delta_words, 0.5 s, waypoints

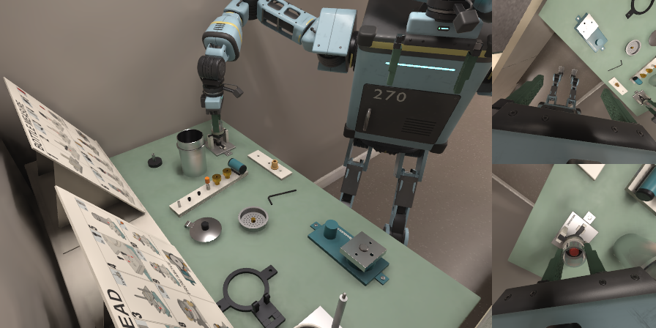R -117 577 983, 0 100 0, -5 0 -100, 39. L 343 266 603, 0 100 0, -93 0 37, 110. Camera 666, -2 61 80, 100 3 0

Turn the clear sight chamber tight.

R right 0 cw 62 close 9 L right 0
